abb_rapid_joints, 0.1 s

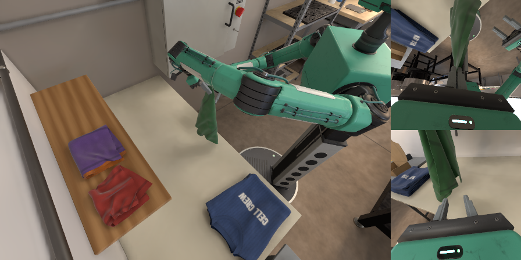R joints 26 36 -43 100 93 -45 -55, 571 -63 978, 22 89 -40, 97 -24 0, 39. L joints 107 17 -116 68 142 -107 41, 587 111 1208, -65 0 -76, -6 -100 6, 2. Torso joints 777. Base. Camera 553 746 1776, 7 -58 -81, -98 -20 5
T_ROB_R: MoveAbsJ [26.2,36.2,-43.0,99.9,92.6,-44.9,-55.4], vmax, fine, tool0;
T_ROB_R: g_MoveTo 38.6;
T_ROB_L: MoveAbsJ [106.9,17.3,-116.2,67.8,141.5,-106.6,40.6], vmax, fine, tool0;
T_ROB_L: g_MoveTo 2.0;
Set_torso [777.4];
Set_base [0.0,0.0,0.0];

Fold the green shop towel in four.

T_ROB_R: MoveAbsJ [28.5,34.6,-43.0,96.3,96.7,-49.9,-60.5], vmax, fine, tool0;
T_ROB_L: MoveAbsJ [105.7,17.5,-116.2,67.7,145.6,-108.0,45.5], vmax, fine, tool0;
T_ROB_L: g_MoveTo 0.0;
